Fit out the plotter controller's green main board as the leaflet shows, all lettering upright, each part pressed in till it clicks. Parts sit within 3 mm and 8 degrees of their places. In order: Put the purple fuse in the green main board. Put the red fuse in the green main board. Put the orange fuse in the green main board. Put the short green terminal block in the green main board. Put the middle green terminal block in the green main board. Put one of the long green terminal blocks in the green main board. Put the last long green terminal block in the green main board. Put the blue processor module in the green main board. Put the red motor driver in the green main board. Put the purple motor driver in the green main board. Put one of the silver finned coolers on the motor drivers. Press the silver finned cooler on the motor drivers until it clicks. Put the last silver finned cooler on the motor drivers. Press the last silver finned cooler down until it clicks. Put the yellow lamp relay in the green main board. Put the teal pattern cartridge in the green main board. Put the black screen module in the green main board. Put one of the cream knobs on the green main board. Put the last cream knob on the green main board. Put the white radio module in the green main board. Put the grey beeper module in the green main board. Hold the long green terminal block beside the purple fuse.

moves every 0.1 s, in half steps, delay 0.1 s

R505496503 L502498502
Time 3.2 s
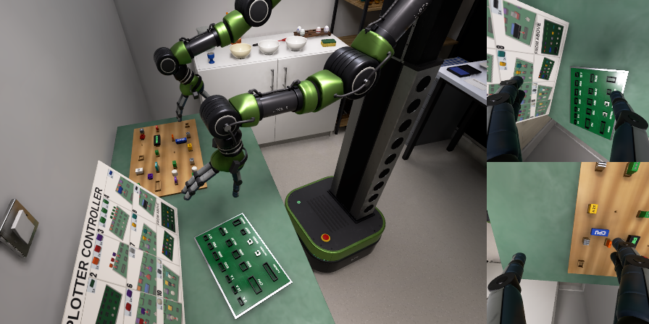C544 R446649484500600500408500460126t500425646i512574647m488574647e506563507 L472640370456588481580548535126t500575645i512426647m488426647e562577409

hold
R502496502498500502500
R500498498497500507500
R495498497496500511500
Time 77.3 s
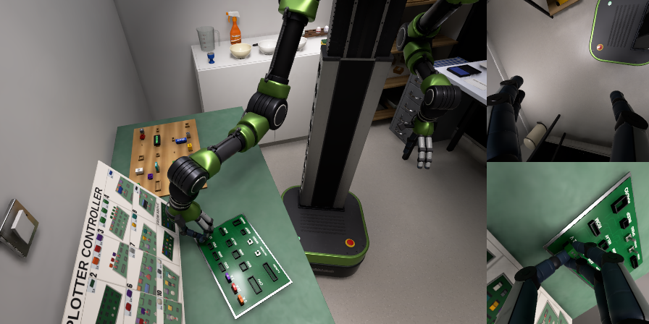C544 R461676359531594488595468498000t500495643i512514648m488499643e513618433 L646673433495593464512537592126t500575645i512426647m488426647e658600521

Rt500502499i500497499m500499499
R506500501t500499500i500501500m500501500
R508500500t500498500i500503500m500503500
Rt500497499i500503499m500504500
R507500503t500494500i500505499m500509501
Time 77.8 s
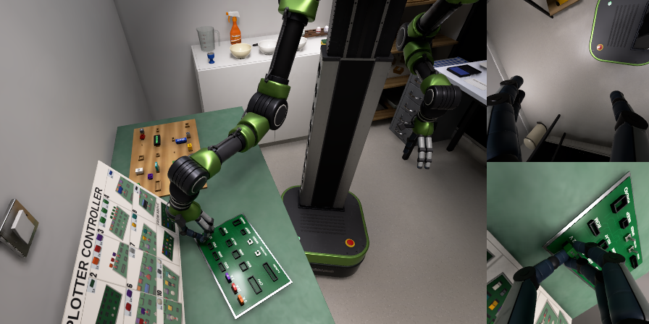C544 R461675358531594488595468498000t500493644i512516648m488501643e513618433 L646673433495593464512537592126t500575645i512426647m488426647e658600521

Rt500492501i500502499m500511503
Rt500491502i500499499m500510503
R502498502t500494502m500508503
Rt500498501
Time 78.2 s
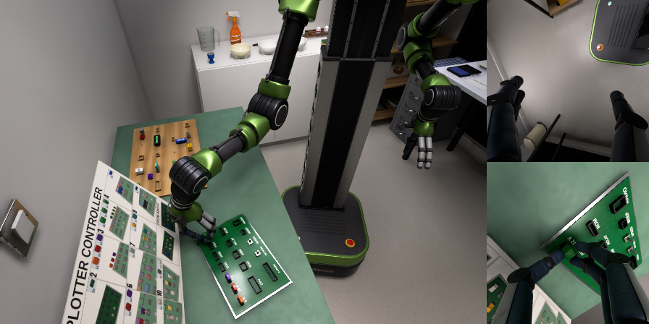C544 R462676358531594488595468498013t500485644i512519647m488511645e513618433 L646673433495593464512537592126t500575645i512426647m488426647e658600521

R502490502i500498500
R502474502
R497456513500502500500t500498500i500501500m500503500
R486442533500504502500
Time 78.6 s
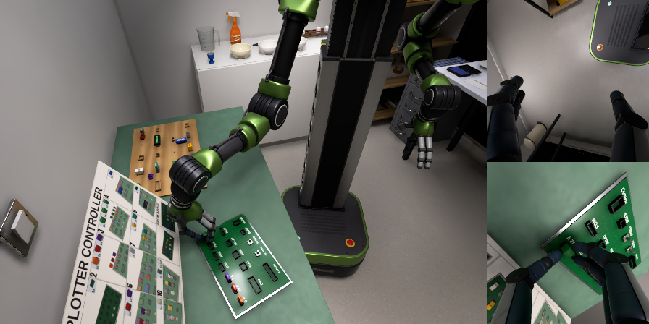C544 R462674359531594488595468498017t500482645i512517647m488515647e514618434 L646673433495593464512537592126t500575645i512426647m488426647e658600521

R472442565498508502500
R457450601499510504500
R444462628497512505500
R436476648497512505500
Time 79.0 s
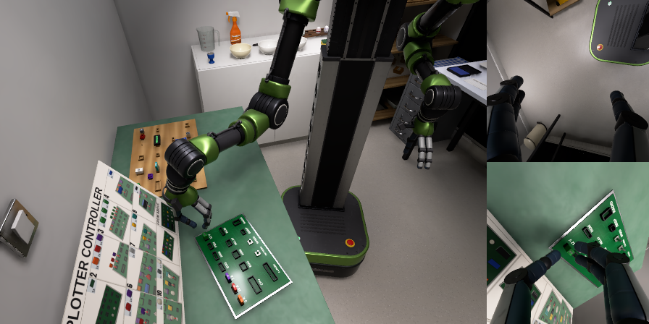C544 R458666367530595487595470495021t500481645i512518647m488518647e514620438 L646673433495593464512537592126t500575645i512426647m488426647e658600521

R432484657497512505500
R430488659499512504500
R430492659499512504500
R430494659499510506500
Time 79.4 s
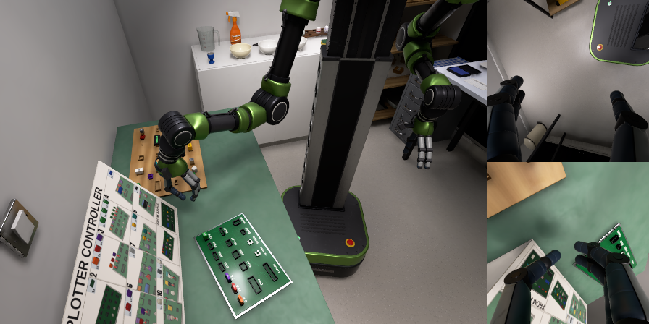C544 R447663390526595483595472489021t500480645i512518647m488518647e516624450 L646673433495593464512537592126t500575645i512426647m488426647e658600521

R432496659499510506500
R432496657499512506500
R436500650499512504500
R442502636501512506500
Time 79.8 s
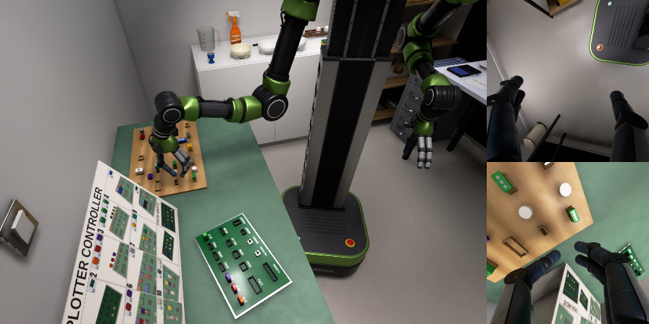C544 R435662416522595480595474483021t500480645i512518647m488518647e516625458 L646673433495593464512537592126t500575645i512426647m488426647e658600521

R451510612501510506500
R464518585501510506500
R478522553
R489520529
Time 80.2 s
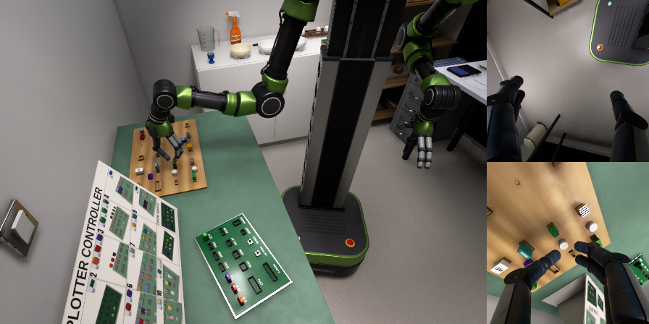C544 R426663435519596478595476478021t500480645i512518647m488518647e514625462 L646673433495593464512537592126t500575645i512426647m488426647e658600521

R497514513500502502500
R501508504
hold
hold
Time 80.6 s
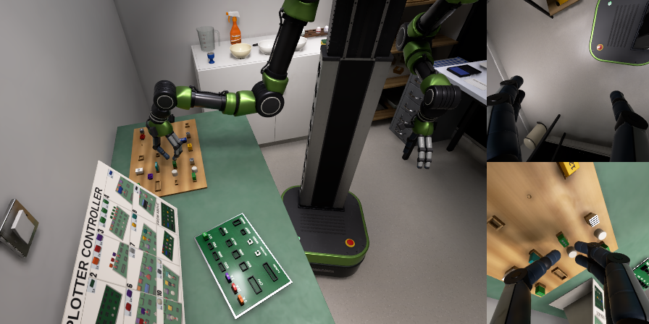C544 R425666439517596478594477476021t500480645i512518647m488518647e515625463 L646673433495593464512537592126t500575645i512426647m488426647e658600521

hold
hold
hold
R502498498
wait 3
R502506500
R502516500500502500500
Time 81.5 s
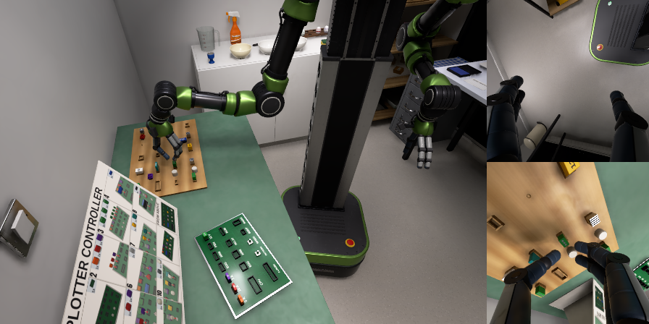C544 R425667438517596478594478476021t500480645i512518647m488518647e515625463 L646673433495593464512537592126t500575645i512426647m488426647e658600521

R502524500
R502526498
R502528498500502500500
R502530500t500504500i500496500m500496500
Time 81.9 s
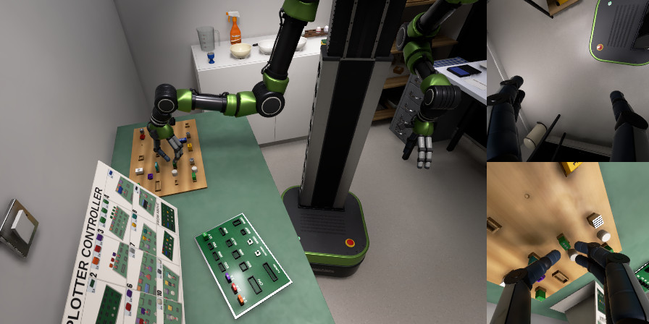C544 R425670438517596478594477475021t500480645i512518647m488518647e515625463 L646673433495593464512537592126t500575645i512426647m488426647e658600521

R502526500i500495500m500495500
R502520500t500504500i500495500
Rt500504500i500495500m500495500
Rt500504500i500495500m500495500
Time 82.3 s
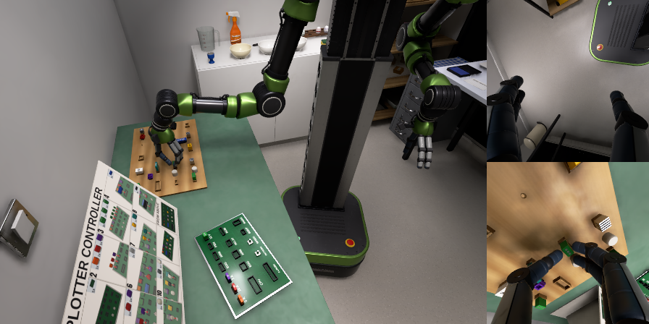C544 R425674438517596478594477474013t500484645i512514647m488514647e516626463 L646673433495593464512537592126t500575645i512426647m488426647e658600521

Rt500504500i500495500m500495500
Rt500502500i500497500m500495500
Rt500499500i500500499m500495500
Rt500501500i500498499m500499500
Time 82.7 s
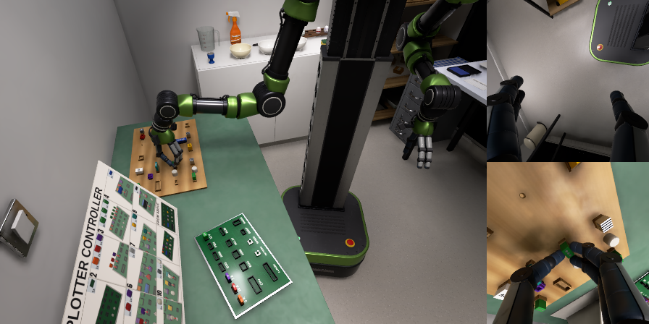C544 R425675438517596478594477474006t500487646i512511647m488509647e516626463 L646673433495593464512537592126t500575645i512426647m488426647e658600521

Rt500506498i500494498m500497498
Rt500511496i500491497m500494497
Rt500513494i500488496m500492496
Ri500488495
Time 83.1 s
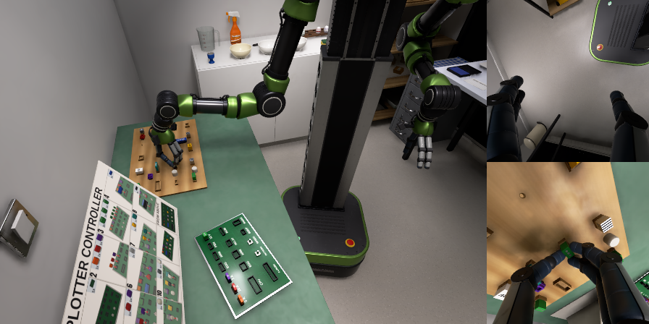C544 R425675438517596478594477474003t500488645i512511647m488506646e516626463 L646673433495593464512537592126t500575645i512426647m488426647e658600521

Rt500507497i500490496m500498499
hold
R502490500t500511495i500486494m500495498
R502474500t500515493i500483493m500492496
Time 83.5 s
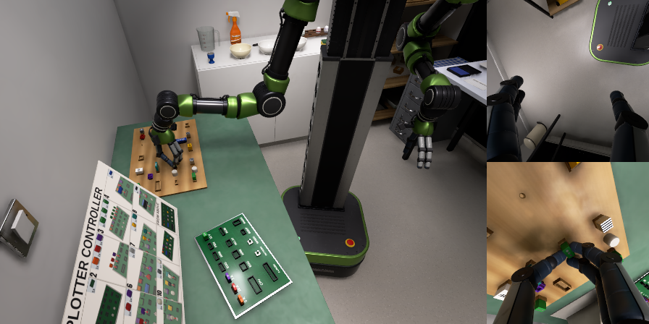C544 R425675438517596478594477474001t500490644i512511647m488504645e516626463 L646673433495593464512537592126t500575645i512426647m488426647e658600521

R505454493500498500500i500483492
R512432479500496500500
R525426450500492500500t500515493
R542430414500488498500i500483492
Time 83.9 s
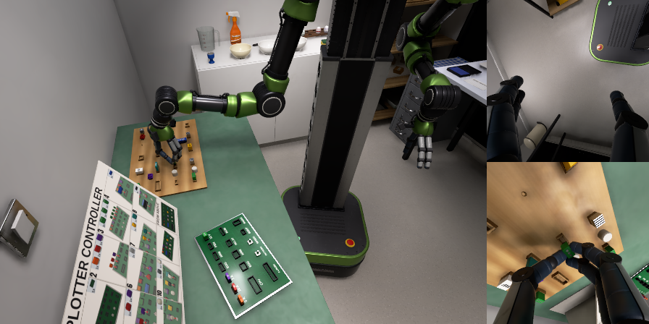C544 R425669437517596478594477475000t500490644i512511647m488503644e516625463 L646673433495593464512537592126t500575645i512426647m488426647e658600521

R557446380502486498500
R567464360502486498500
R573478348502488498500t500517492i500480491m500492497
R575486344500488498500t500516492i500481491m500493497
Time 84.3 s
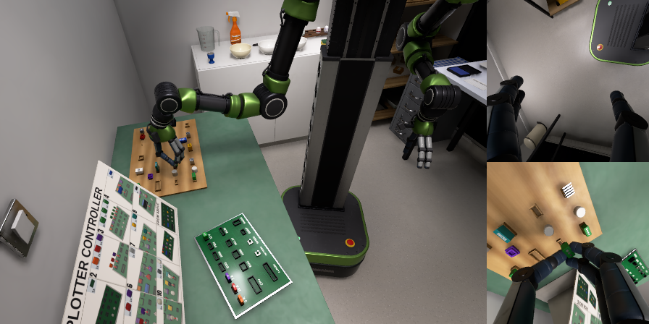C544 R433660421519596480596477481000t500490644i512511647m488503644e516625459 L646673433495593464512537592126t500575645i512426647m488426647e658600521

R576490344500488498500t500515493i500482492m500494498
R576494344500488498500
R576500344500488498500
R576502342500488498500
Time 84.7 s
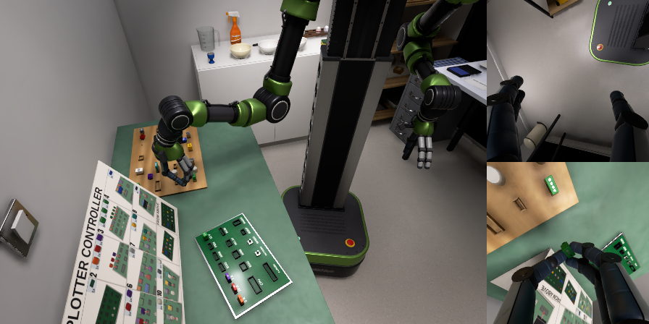C544 R445658396521596482596477488000t500491644i512511647m488503645e517625452 L646673433495593464512537592126t500575645i512426647m488426647e658600521

R576506344500488498500
R577510346500486498500t500516492i500481491m500494497
R571522357500486498500t500518491i500479490m500492496
R562536375500486498500t500520489i500477488m500490495
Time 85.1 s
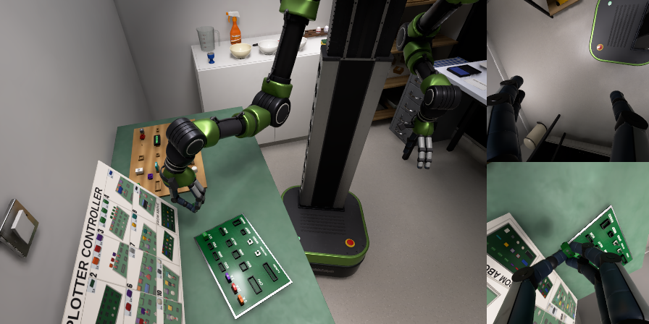C544 R457659371523596484597476494000t500491644i512511647m488503645e516622441 L646673433495593464512537592126t500575645i512426647m488426647e658600521

R548548407500488498500t500521488i500476487m500489494
R531556441m500490495
R516552470t500520489i500475487m500492496
R506538491500498500500
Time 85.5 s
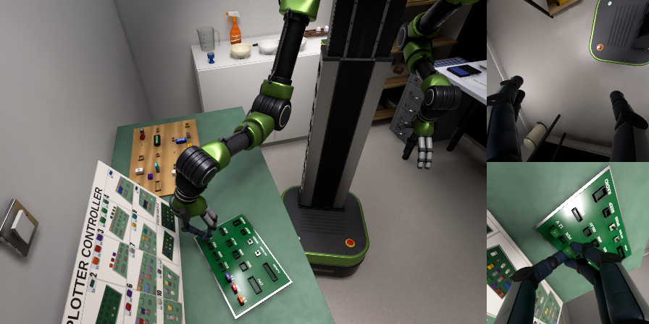C544 R465666353525596487597474501000t500492643i512511647m488500644e516618432 L646673433495593464512537592126t500575645i512426647m488426647e658600521

R504522499t500518491i500476488m500495498
Rt500513494i500480490m500499500
hold
Ri500479490
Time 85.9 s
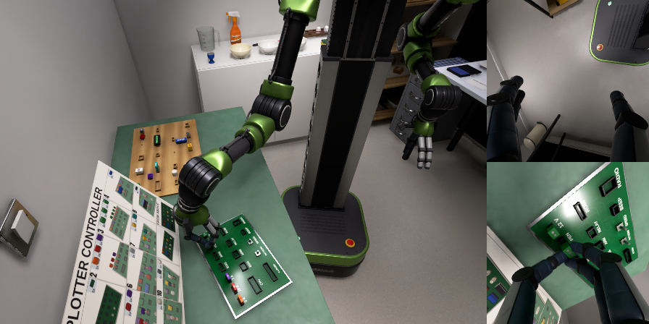C544 R466671352526596487597474502000t500491644i512511647m488501644e516618432 L646673433495593464512537592126t500575645i512426647m488426647e658600521

Rm500498499
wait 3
R500498502
hold
hold
R500500500508500498500
R500502498516498497500
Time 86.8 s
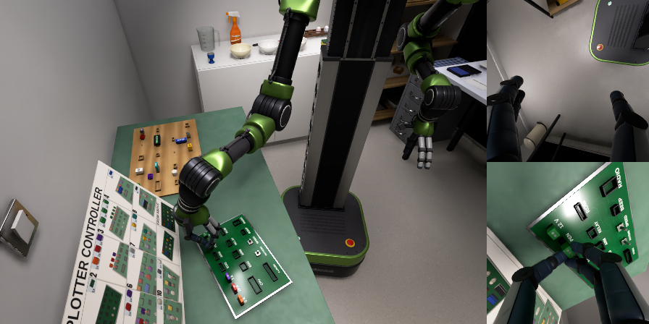C544 R466671352526596487597474501000t500491644i512511647m488501644e516618432 L646673433495593464512537592126t500575645i512426647m488426647e658600521

R499502496516498497500
R500502498
R500502500
hold
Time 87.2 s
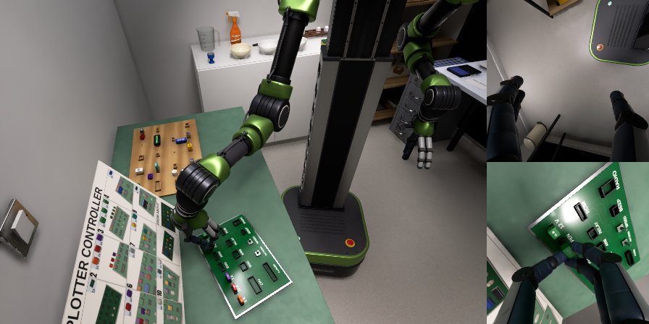C544 R466672351527596494596473500000t500491644i512511647m488501644e514616428 L646673433495593464512537592126t500575645i512426647m488426647e658600521

Ri500478489m500499500
hold
hold
hold
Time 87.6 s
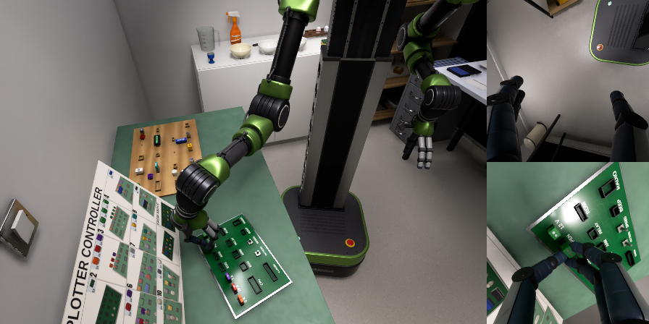C544 R466672351527596495596473500000t500491644i512511647m488501645e514615427 L646673433495593464512537592126t500575645i512426647m488426647e658600521

R502500502
R502502502
R503506504
R503508504
R502508502t500513494i500477488
R500508502t500514494m500498499
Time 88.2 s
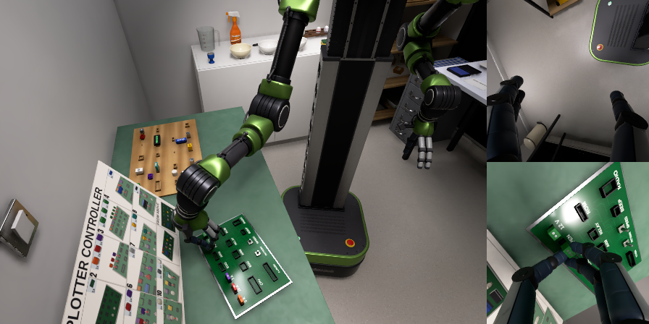C544 R466673351527596495596473500000t500491644i512511647m488501645e514616427 L646673433495593464512537592126t500575645i512426647m488426647e658600521

Rt500516492i500475486m500496498
Rt500519490i500473485m500495497
Rm500494497
Ri500472485
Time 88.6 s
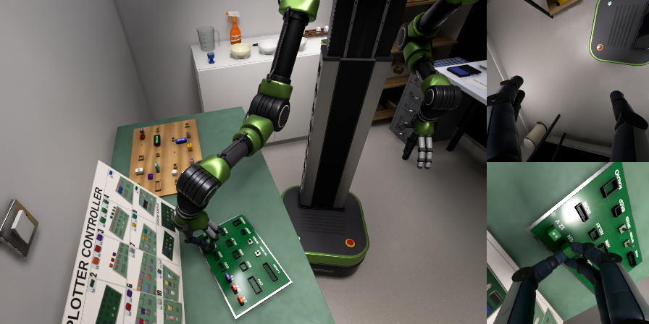C544 R466674351527596494596473500000t500491644i512511647m488501644e514615427 L647673433495593464512537592126t500575645i512426647m488426647e658600521

R502504502t500519490m500495498
hold
R502508502
R502512502
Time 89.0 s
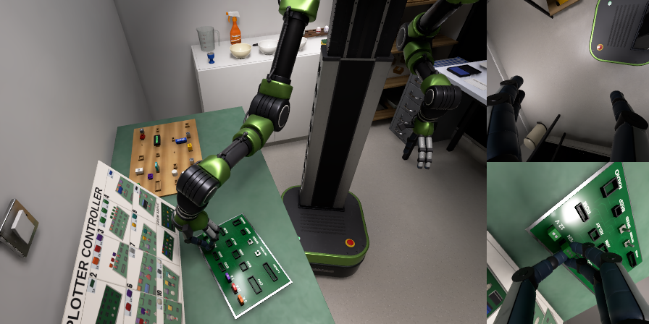C544 R466674351527596494596473500000t500492643i512511647m488501644e514615427 L647673433495593464512537592126t500575645i512426647m488426647e658600521

R502518502
R503522504
R501524504
R501526504502500500500t500518491i500471484
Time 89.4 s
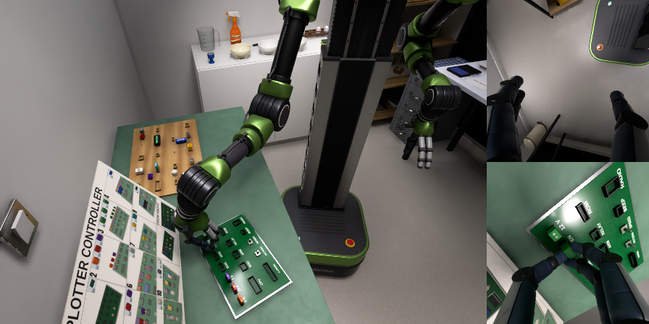C544 R466674351527596494596473500000t500492643i512511647m488501644e514615427 L647673433495593464512537592126t500575645i512426647m488426647e658600521

R500526502
R502526502
Rt500519489i500477490m500489493
R500500500500500500500
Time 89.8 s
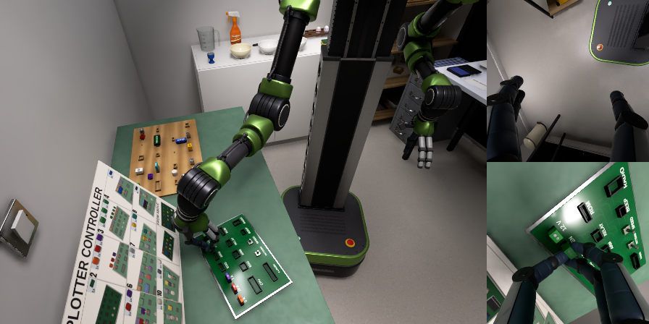C544 R466676351527596495596473500000t500493643i512512646m488501644e514615427 L647673433495593464512537592126t500575645i512426647m488426647e658600521

hold
R502500502
hold
hold
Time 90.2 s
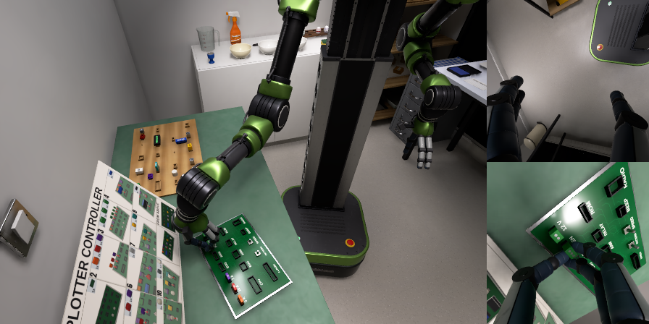C544 R466676351527596495596473500000t500494642i512513647m488500643e514615427 L646673433495593464512537592126t500575645i512426647m488426647e658600521

hold
R504500501t500510495i500486495m500494497
R504498501t500501500i500498500m500499500
R507498503t500499500i500501500m500501500
R509500502t500498500i500503500m500503500
R509500502t500498500i500503500m500504500
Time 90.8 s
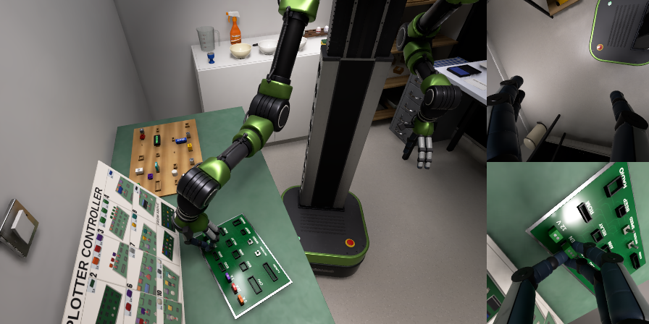C544 R466675351527596495596473500000t500492643i512514648m488500644e514615427 L646673433495593464512537592126t500575645i512426647m488426647e658600521

Ri500502499
Rt500499499
Rm500502500
Ri500501500m500502500
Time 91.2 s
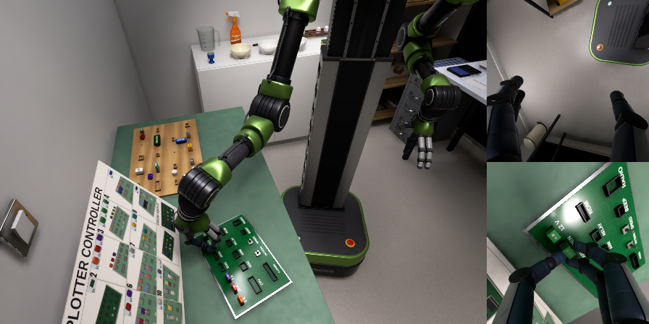C544 R466675351527596495596473500004t500489643i512516647m488503643e514616427 L646673433495593464512537592126t500575645i512426647m488426647e658600521

hold
Rt500499500i500502500
R503496504
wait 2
R502498502
Rt500501500
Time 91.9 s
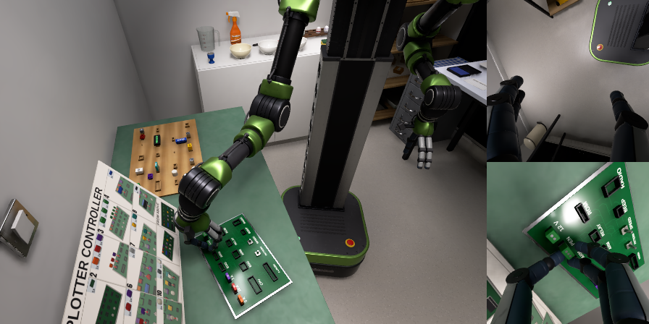C544 R467675351527596495596473500008t500487642i512518647m488505643e515616428 L646673433495593464512537592126t500575645i512426647m488426647e658600521

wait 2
R502482502t500502500
R499464504
R489446517501498504500
R473438536501494506500t500498500i500501500m500508501
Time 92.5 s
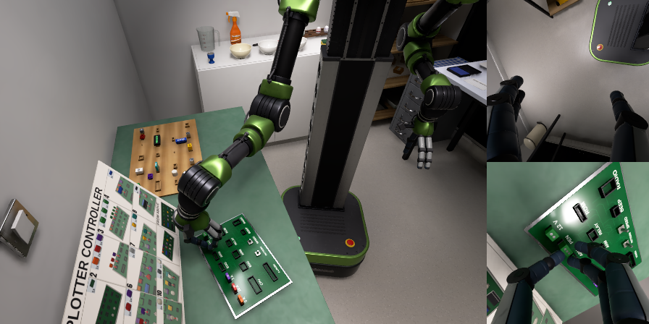C544 R467672351527596495596473500008t500487643i512518647m488505643e514616428 L646673433495593464512537592126t500575645i512426647m488426647e658600521

R453444569502492510500t500495502m500510502
R439456600502490512500t500494503m500510503
R434472630502488512500m500507502
R438482647502488512500t500497501i500499500
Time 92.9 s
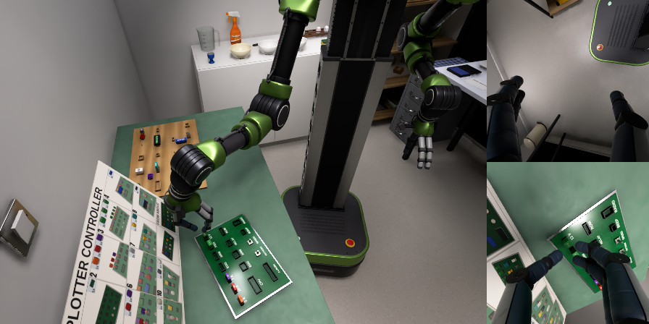C544 R459664362522598497598478504017t500483645i512519647m488515646e514618432 L646673433495593464512537592126t500575645i512426647m488426647e658600521

R438488655502488512500m500503500
R436490656502488512500m500502500
R420492647502488512500t500499500
R403496634502488512500
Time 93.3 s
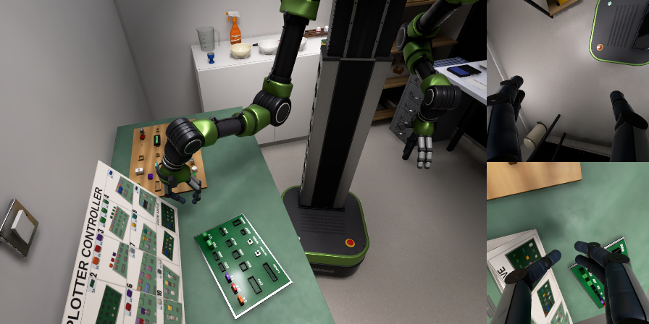C544 R448662387516599499598484511020t500481645i512518647m488518646e517623446 L646673433495593464512537592126t500575645i512426647m488426647e658600521

R379498610502490512500
R363500589502492510500
R350500567502492510500
R348502553502492510500
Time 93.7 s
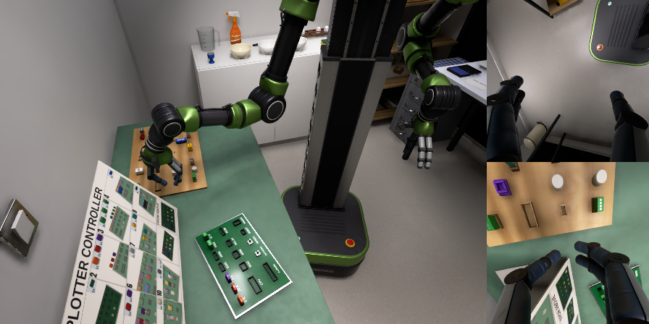C544 R428662404511599500598489516021t500480645i512518647m488518646e513623451 L646673433495593464512537592126t500575645i512426647m488426647e658600521

R357504539500494510500
R373506528500494508500
R402510518499496506500
R429516510499496506500
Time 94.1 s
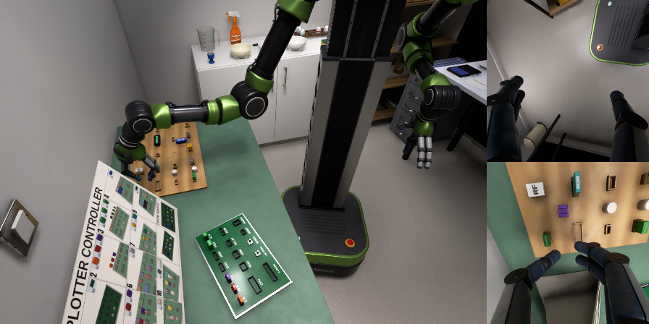C544 R405663410507600501598493520021t500480645i512518647m488518646e499617449 L646673433495593464512537592126t500575645i512426647m488426647e658600521

R458516504
R480514500
R494510499
R500504500500500502500
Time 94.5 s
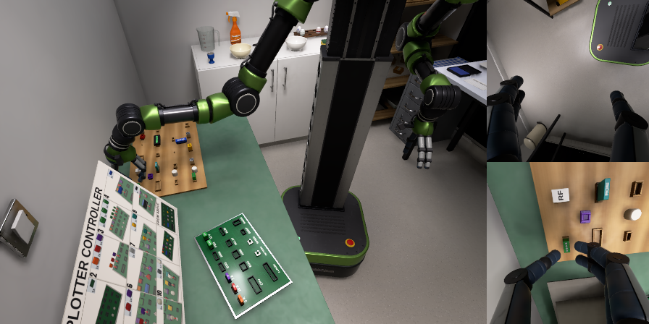C544 R398666411505600501598495521021t500480645i512518647m488518646e492613448 L646673433495593464512537592126t500575645i512426647m488426647e657600521

hold
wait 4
R504498499
hold
hold
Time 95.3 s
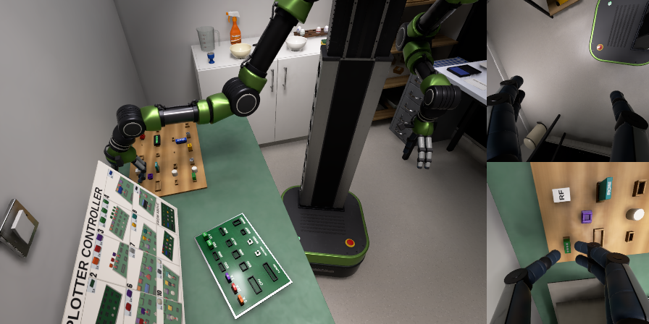C544 R398667411504600501598496521021t500480645i512518647m488518646e492613448 L646673433495593464512537592126t500575645i512426647m488426647e657600521

hold
R502506500
R504516497
R504524497500498500500
R504526497
